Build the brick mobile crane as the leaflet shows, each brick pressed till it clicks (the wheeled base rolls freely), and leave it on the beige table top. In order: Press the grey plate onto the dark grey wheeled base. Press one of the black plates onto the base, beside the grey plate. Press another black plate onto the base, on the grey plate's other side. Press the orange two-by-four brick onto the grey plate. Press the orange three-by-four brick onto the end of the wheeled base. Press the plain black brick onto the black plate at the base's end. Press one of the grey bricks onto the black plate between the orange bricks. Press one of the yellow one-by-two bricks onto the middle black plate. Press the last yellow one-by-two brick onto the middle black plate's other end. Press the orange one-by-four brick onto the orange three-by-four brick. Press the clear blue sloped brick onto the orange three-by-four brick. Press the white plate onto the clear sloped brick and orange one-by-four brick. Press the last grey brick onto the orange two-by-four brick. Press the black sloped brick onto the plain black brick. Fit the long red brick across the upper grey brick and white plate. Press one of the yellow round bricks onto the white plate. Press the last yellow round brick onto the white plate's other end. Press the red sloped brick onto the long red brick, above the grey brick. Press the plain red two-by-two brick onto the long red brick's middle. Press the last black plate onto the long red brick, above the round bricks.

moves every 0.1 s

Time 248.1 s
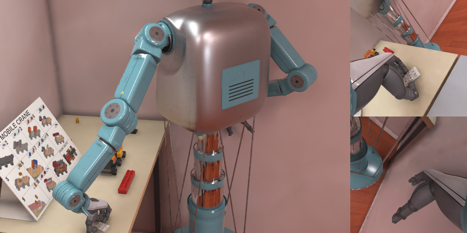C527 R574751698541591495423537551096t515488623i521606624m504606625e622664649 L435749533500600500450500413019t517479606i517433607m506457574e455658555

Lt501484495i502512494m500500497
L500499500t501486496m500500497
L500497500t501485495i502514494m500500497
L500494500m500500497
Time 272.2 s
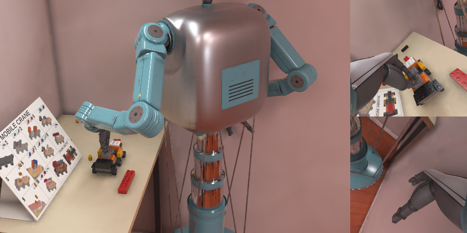C527 R574751698541591495423537551096t515488623i521606624m504606625e622664649 L430722618500600500483500401002t516466625i516442626m506456574e475658550

Lt500498500i500501500
Lt499498500
L500503500
L500505499
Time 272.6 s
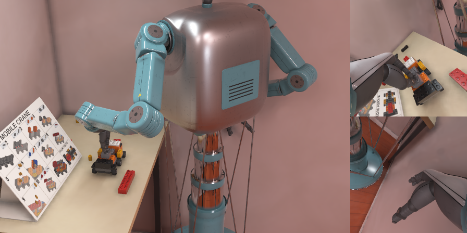C527 R574751698541591495423537551096t515488623i521606624m504606625e622664649 L430722618500600500483500401000t515464624i516444626m506456574e475658550

L499508499
L499510498
L500512497
L500515496t500499500i499498500
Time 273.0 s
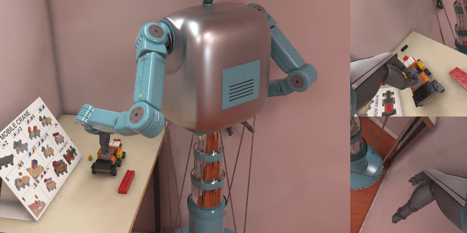C527 R575751698541591495423537551096t515488623i521606624m504606625e622664649 L430724618500600501483501401000t515465625i517446625m506456574e475659551

L499515497i499496500
L499513497t500495499i499494501
L500507498t500494498i499492502
L500500500t500494498i499492502
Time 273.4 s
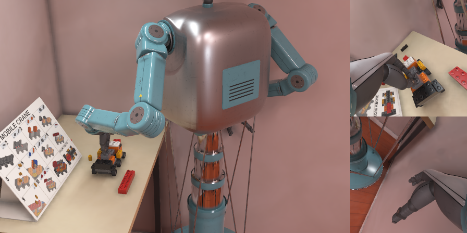C527 R575751698541591495423537551096t515488623i521606624m504606625e622664649 L430725618499600501483501401000t515467625i517447624m506456574e476659551

L500493501t500494498i499492502
L498487500i499495501
L491485494t500495499i500505499m500500499
L483488489t501490497i502513496m500500497
